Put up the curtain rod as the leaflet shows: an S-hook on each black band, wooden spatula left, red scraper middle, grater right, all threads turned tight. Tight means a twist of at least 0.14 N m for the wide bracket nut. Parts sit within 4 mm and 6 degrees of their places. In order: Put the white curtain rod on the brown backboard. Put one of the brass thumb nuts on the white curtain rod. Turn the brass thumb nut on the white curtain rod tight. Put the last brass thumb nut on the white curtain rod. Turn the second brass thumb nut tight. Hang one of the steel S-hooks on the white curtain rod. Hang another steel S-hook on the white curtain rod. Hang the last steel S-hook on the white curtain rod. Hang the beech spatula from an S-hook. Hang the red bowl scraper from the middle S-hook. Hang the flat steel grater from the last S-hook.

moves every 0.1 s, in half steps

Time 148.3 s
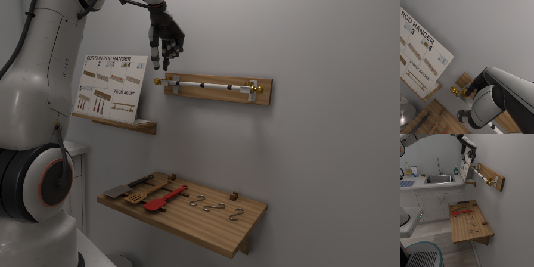C512 R461490506500600500534500594027t521533677i522600678m509562605r486557594l470555585e439459375

R482496466
hold
R501500498
hold
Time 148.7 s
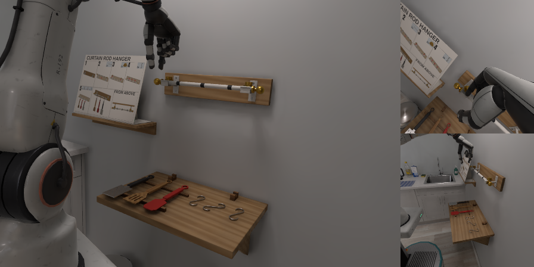C512 R458490502500600500534500594027t521533677i522600678m509562605r486557594l470555585e438458371

Rt500499500i500502500
Rt500491501i499511502
Rt499475502i499525502
Rt500462500i500538499
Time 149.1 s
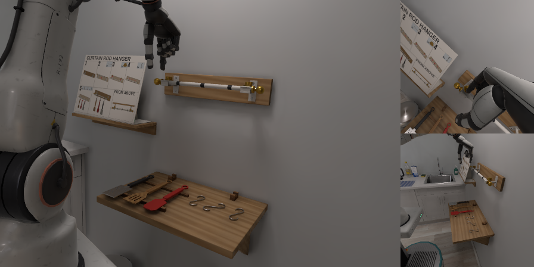C512 R459490502500600500534500594055t521515679i521621680m509562605r486557594l470555585e438458371

Rt501468498i501534496
Rt501477496
hold
hold
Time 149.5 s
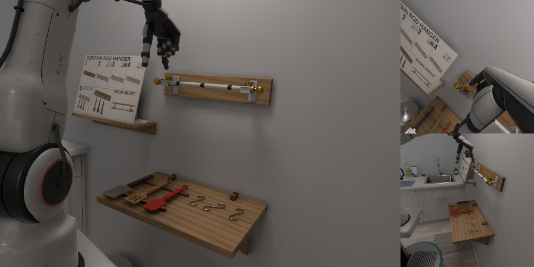C512 R459490502500600500534500594098t522485675i522648676m509562605r486557594l470555585e438458371

hold
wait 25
R500508483t500509502i500491502
R499524466501498503500t500514502i500485502
R503544448500492506500t500515501i500485501
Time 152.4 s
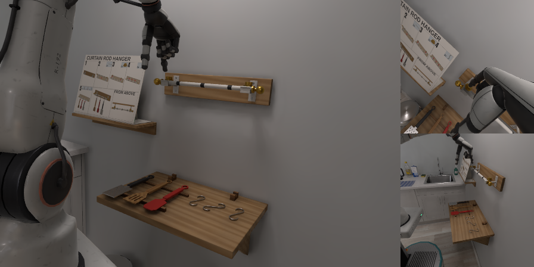C512 R458493499499600500534501594086t522493677i522638678m509562605r486557594l470555585e437456367

R510564440501486511500t499511500i499489500
R518578441501484511500t499509500i499490500
R523580446500484513500t500511500i500489500
R527584452500484513500t500510500i500490500
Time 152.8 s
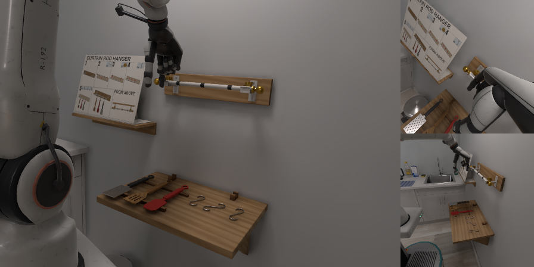C512 R461508487491600499522503597063t521508677i521622678m509562605r486557594l470555585e437454354

R531586458498484512500t500509500i500490498
R534586463498486512500t500509499i500489490
R536586468500486513500t500509495i501488482
R538588471500484513500t500509490i502489482
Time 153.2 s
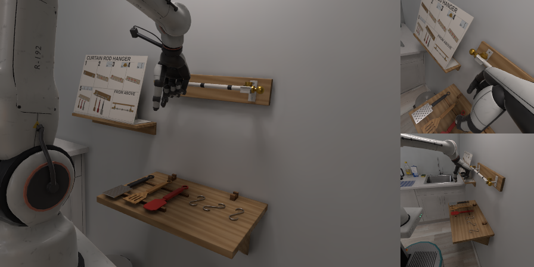C512 R468527479483598498511504599042t521521675i522606667m509562605r486557594l470555585e438454353

R541588474498484512500t501509483i501497491
R543588479498484512500t500505489i501497496
R544588483501486511500t501504490i501497499
R547588487501486511500t501504494
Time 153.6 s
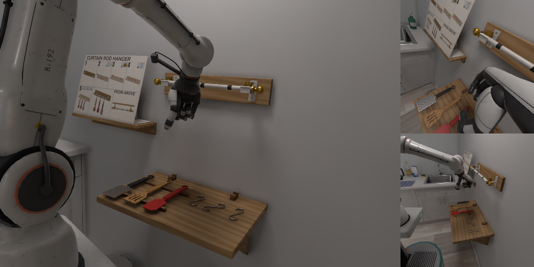C512 R476546475474596494498505600029t522530659i524599657m509562605r486557594l470555585e444456361

R548588489500484513500
R549586494500484513500t501503498
R549588498501484511500t500499502i500499499
R548586502501486511500t500503501i501494498m500500498r500500498l500501498
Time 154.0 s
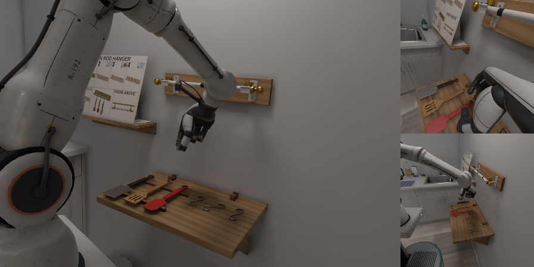C512 R486566474466594491485505599025t523533655i524598656m509562605r486557594l470555585e458462374

R550586502501486511500t500502499i499500500m500500501r499500500l501500500
R553586506501486511500t501505497i500499499m500500499r500500499l501500499
R552584509501486511500t500500499i499503501m500500501r500500501l500500501
R550582513499486510500
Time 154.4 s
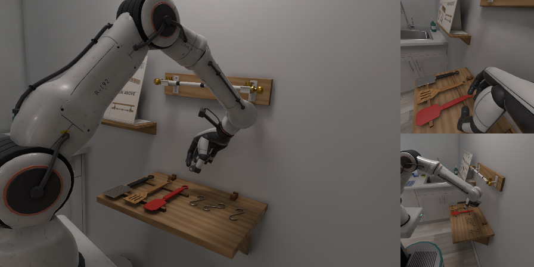C512 R497585476459590486473503596021t524537654i524596655m509562604r486557593l470555584e475476388

R549582517501484511500l500500501
R549584519501486511500
R545582518501486511500
R531566515500490506500
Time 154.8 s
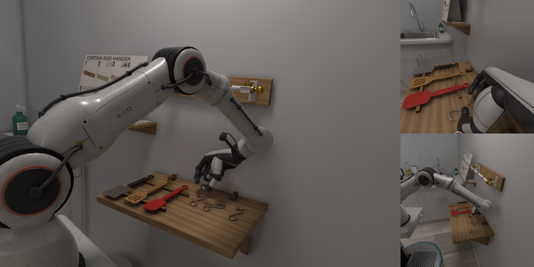C512 R507603479453586480462501592023t523535655i524597656m509562605r486557594l469555585e489499399

R518548510501496503500
R507524504
hold
hold
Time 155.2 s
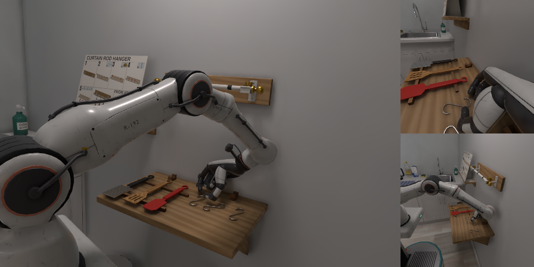C512 R510610481452585479460500592023t523535655i524597656m509562605r486557594l469555585e492508402

hold
R499498497500500500500
hold
R498500499
R497504501
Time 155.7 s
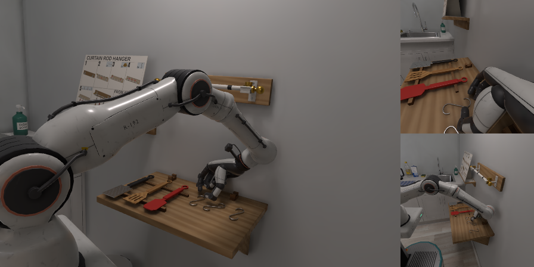C512 R509610481452586479460500592023t523535655i524597656m509562605r486557594l469555585e492507402

R496508501
R496508499
R498508499
R498508499
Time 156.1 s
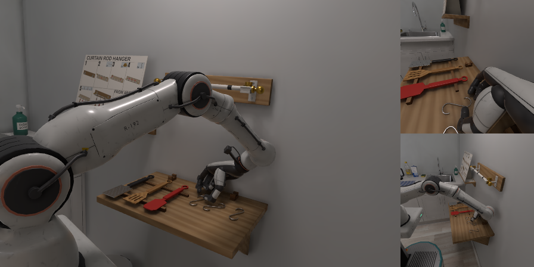C512 R509612481452585479460500592023t523535655i524597656m509562605r486557594l469555585e492508402

R498510499
R501510498
R501510498
R499510497
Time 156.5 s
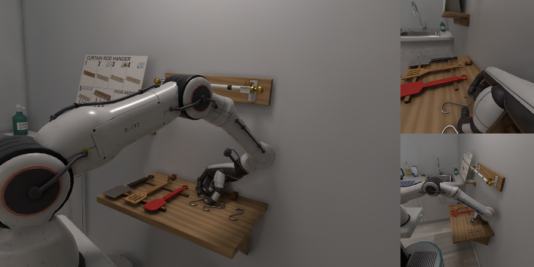C512 R509614482452585479460500592023t524535654i524597656m509562605r486557594l469555585e493510403

R499498497
hold
Ri500501500
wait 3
R499498497t501504500i500498500
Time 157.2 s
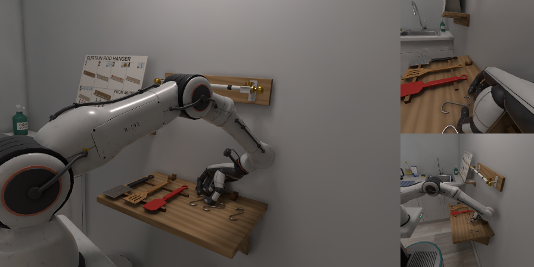C512 R509614482453586479460500592023t524535655i524598656m509562605r486557594l469555585e493510403

Rt501509500i501492500
Rt500511500i501489500
Rt500505498i501495498m500500499r500500498l501500498
Rt501510495i502491495m500499495r500500496l501501496
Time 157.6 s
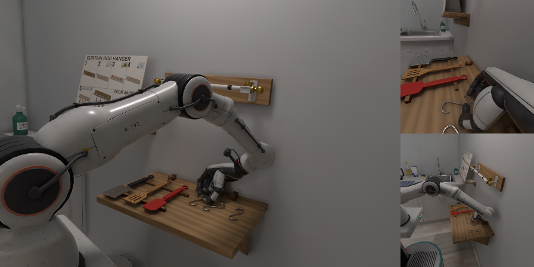C512 R509614481453586479460500592011t524544654i525590655m509562604r486557592l470555584e493510403

Rt501506497i501494497r500500496
Rt501507498i501494498m500500495r500500496l501501496
Rt501509497i501492498m500500495r500500496l500501497
R498498499t501508497i501493498r500501496l500501497
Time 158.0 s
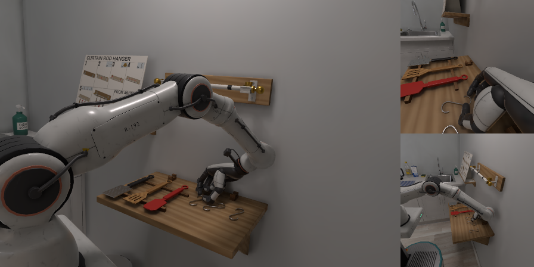C512 R509614482452586479460500592010t524544654i525590655m509562597r486557587l470557578e493510403

Ri501492498m500500496r500501496l500501497
Rm500500496r500501496l500501497
Rm500500496r500501496l500501497
Rt501511496i501491496m500501496l500501497
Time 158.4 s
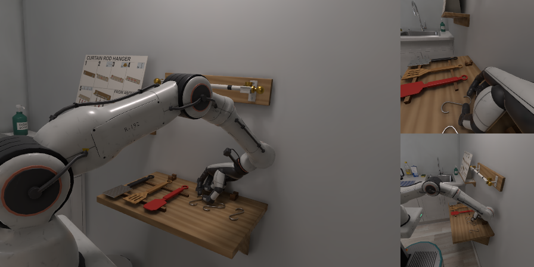C512 R509614482452586479460500592010t524544654i525589656m509562592r486559582l469559574e493510403

Rt502513495i502489495r499501497
Rt502514494i502488495m500502498r499502498
Rt502516493i502486494
Ri503485494m500501500
R499496496t502517493m500500501r500501500
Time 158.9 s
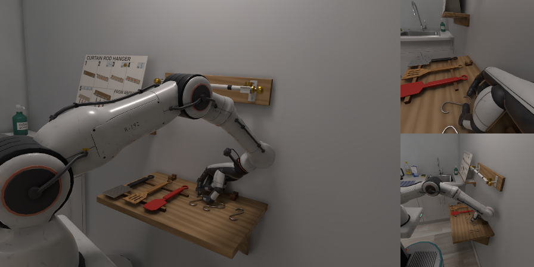C512 R509614482452586479460500592011t524544655i525589656m509564590r486560580l469559573e493510403

R498478493503502497500i503484493
R497458490504504493500
R494438485509510486500t502515494i502487494m500500499
R493432478512516479500t502516493i502486493r500501499
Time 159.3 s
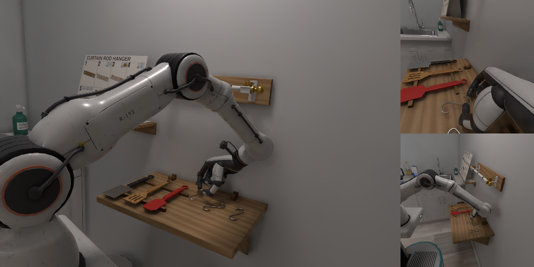C512 R509607480456589484464499593010t524545655i525589657m509564590r486561580l469559573e489499399

R492428474513518475500t503517492i503484492
R490430473514520473500l500500499
R489432475512520470500
R489434475512518470500t502517492
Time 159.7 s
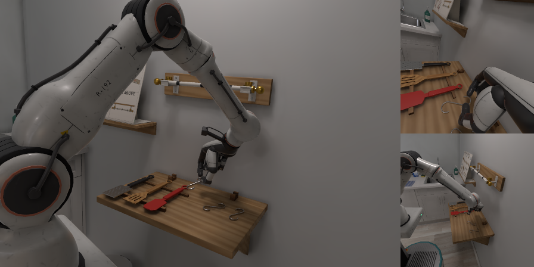C512 R508592476474597499478495597010t524545655i525589657m509564589r486561579l468559572e475475385

R489434477511518468500i502485492
R491436478511518468500
R491436478510518470500
R491438478509516469500
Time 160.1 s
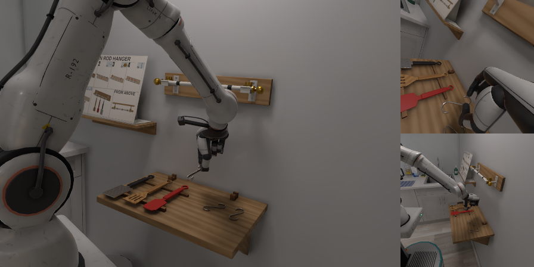C512 R508577471501599511492489599010t524545655i525589657m509564589r486561579l468559572e458461370

R492438480509516467500
R491436482509518467500
R494434481509518467500
R495432484509518467500
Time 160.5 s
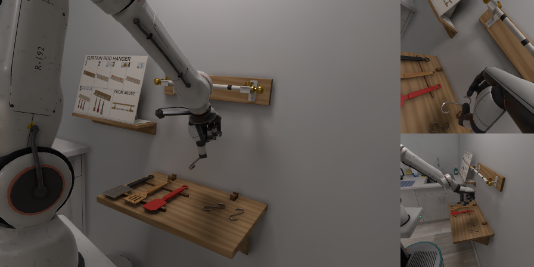C512 R508563468527595516502482598010t524545655i525589657m509564589r486561579l468559572e442454355

R497432484509520469500
R498432487509520469500
R500432487510518470500
R501430490515518469500
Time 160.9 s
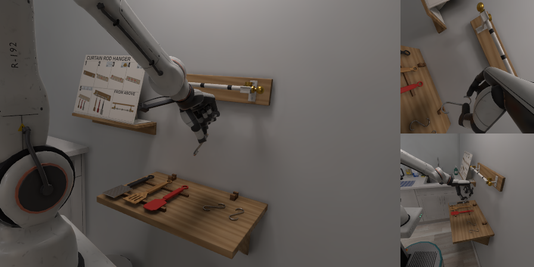C512 R509547465550585518512473595010t524545655i525589657m509564589r486561579l468559572e432453341

R503430491517520470500
R506430496516520472500
R509428499515522474500
R512430502514524473500
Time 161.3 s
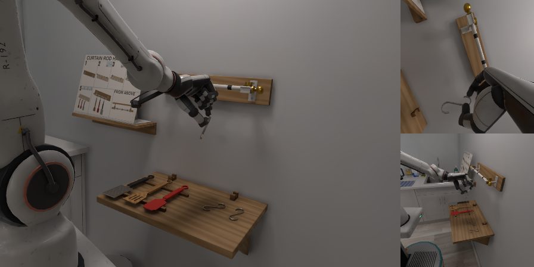C512 R512531464569570518519458588010t524545655i525589657m509564589r486561579l468559572e429454333

R515424505512526472500
R518424510508528475500
R519428517506530477500
R522430522505532479500
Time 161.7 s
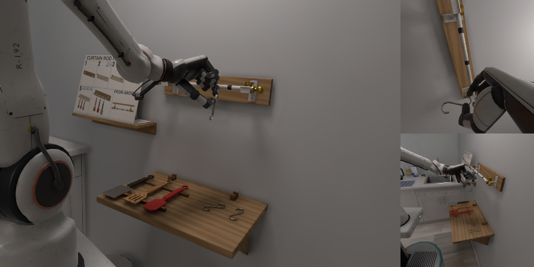C512 R516514466583556507529448580010t524545655i525589657m509564589r486561579l468559572e432454337

R526434530503534480500
R527438537500536481500
R526456541501530485500
R525472538501520490500
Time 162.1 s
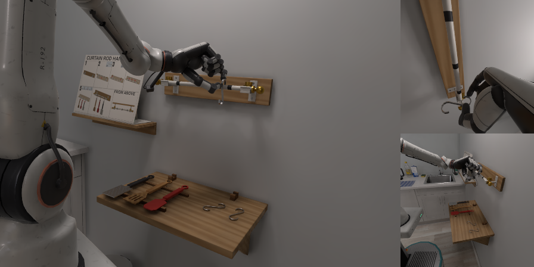C512 R522503472588546487541443571010t524545655i525589657m509564589r486561579l468559572e436454354

R519484525501510492500
hold
R502496501501500498500
R501498498t502512494i502489495m500501499
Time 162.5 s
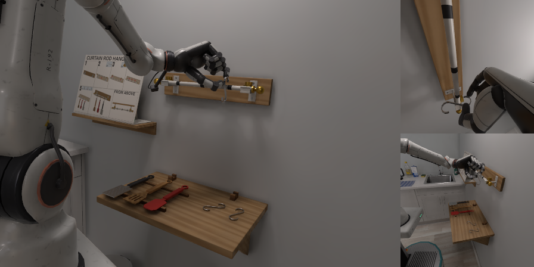C512 R523501475588544485541442570010t524545655i525589657m509564589r486561579l468559572e437455361

Rt502507496i501494497r499500499l501501500
R505500504
R511498510498500499500t501508497i501493497l501500500
R516498516498502499500
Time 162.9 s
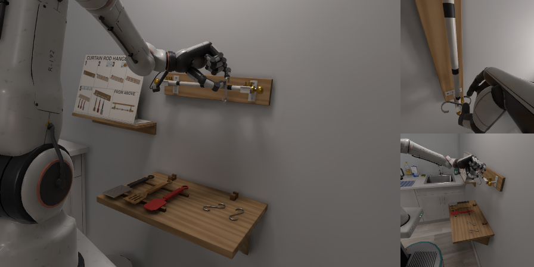C512 R525501477588544484541442570011t525545655i525590657m509565588r485561579l469560572e437455362

R518500517t501509497i501492497
R514502515500502500500
R509506510t501510496i501491496
R506510506t501508496i501492496
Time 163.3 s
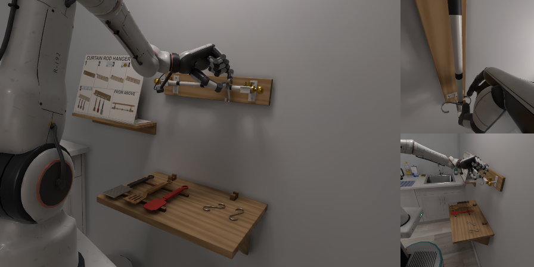C512 R527503480588544482543443570011t524545655i525590657m509565588r485561579l469559572e438457367

R505512504
R504512501t501508497
R504514501
R503514499
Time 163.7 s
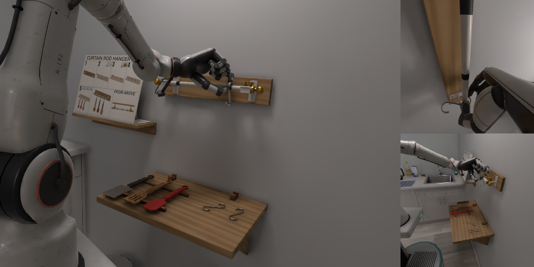C512 R528506481588544482542442570011t524545655i525590657m509565588r485561579l469559572e439457370

R501512496
R499508496
hold
hold
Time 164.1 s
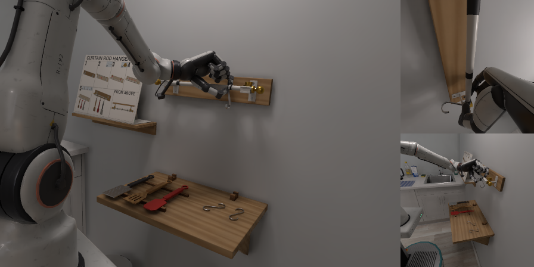C512 R528508481588544483542442570011t524545655i525590657m509565588r485561579l469559572e439457370

hold
Rt501504499i501496499
Rt500499500i500501500l500500501
Rl500500501
Rt500498500i500502500l501500500
Rt500495500i499505500m500499504r500499502l501499502
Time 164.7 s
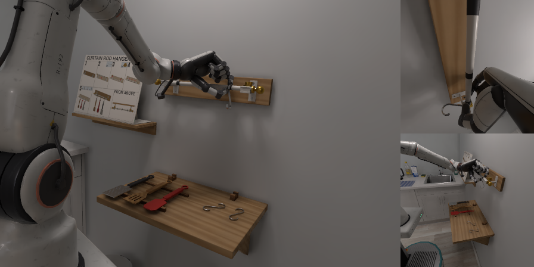C512 R528508481588544483542442570013t524543655i525591657m509565588r485561579l468559572e439457370

Rt500494500m500497510r501495505l502496504
Rm500497510r500499507l501499506
Ri500501500m500499510r500499505l501499504
Rm500500507r500499509l501499507
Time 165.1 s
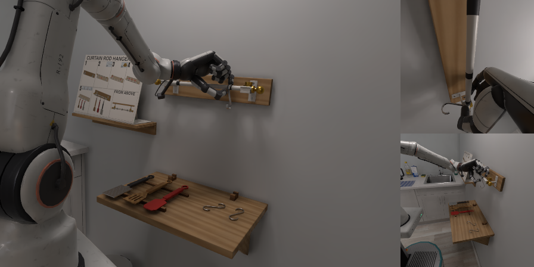C512 R528508481588544483542442570019t524538655i524595657m509561602r486558587l469557578e439457370

hold
R496490499m500500502r500499504l501499505
R489478501r500500502
R482464498
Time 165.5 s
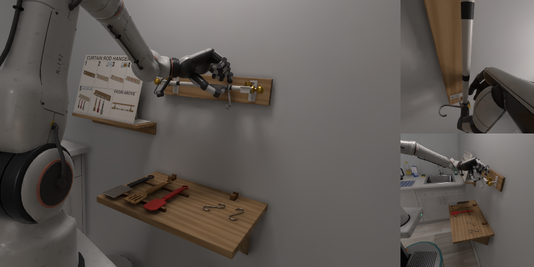C512 R527505482588544483542442570019t524538655i524595657m509561605r486557593l470555584e439457370

R479456493
R471462473
R459476448
R450486426m500500501
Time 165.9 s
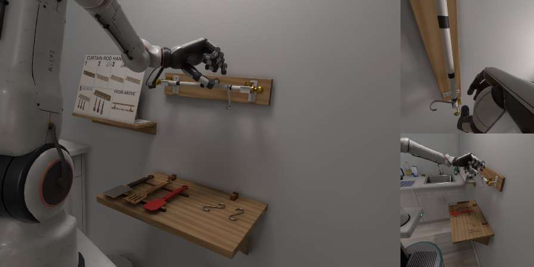C512 R519498475589543483542442570019t524538655i524595657m509561605r486557594l470555585e436455362

R446492416
R460496433
R483498469
hold
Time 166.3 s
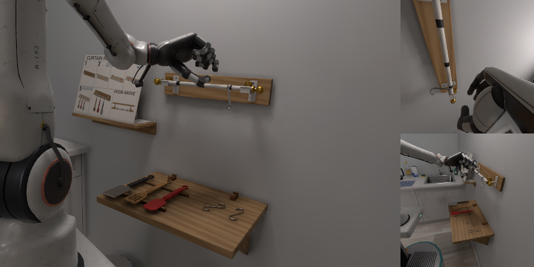C512 R512497464589543484541442570019t524538655i524595657m509561605r486557594l470555585e434453349

hold
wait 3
R501500498
hold
R501500498
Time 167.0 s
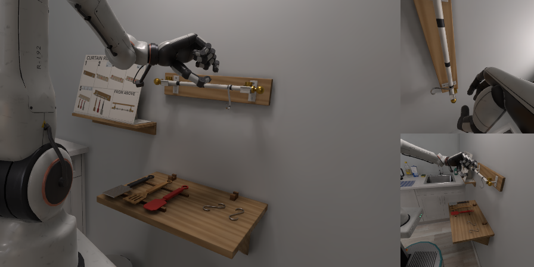C512 R512497464588544483542442570019t524538655i524595657m509561606r486557594l470555585e434454350

hold
hold
R500514487502502501500t500498500i500503500
R501532477508506503500
R506550477518512504500
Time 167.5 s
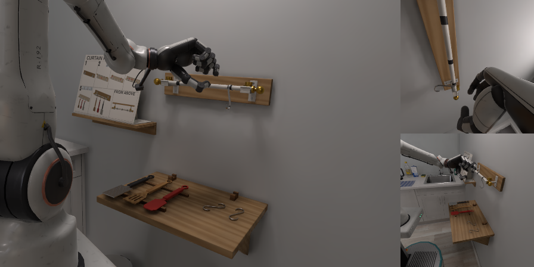C512 R513502462587545482545440566022t524536655i524598657m509561606r486557594l470555585e434454350

R513560479525518507500
R517566482527522507500
R518564485529524508500
R517562487529524508500
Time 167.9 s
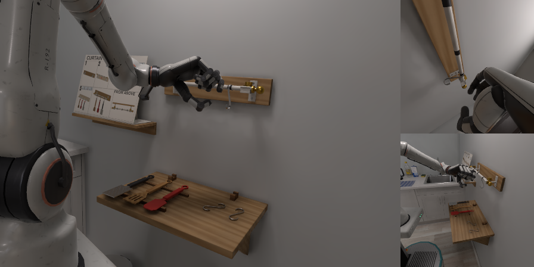C512 R515517458582554480557431544022t524536655i524598657m509561606r486557594l470555585e435454358

R518564485529526508500
R520564486529524508500
R519564488529524508500
R519564488529524508500
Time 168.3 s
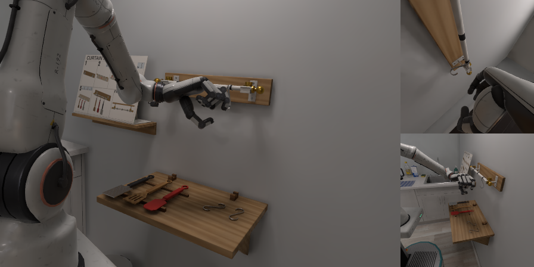C512 R518529456575563480566428521022t524536655i524598657m509561606r486557594l470555585e437457369

R519564488529524508500
R519564488529524508500
R519564488527522507500
R519564488527522507500
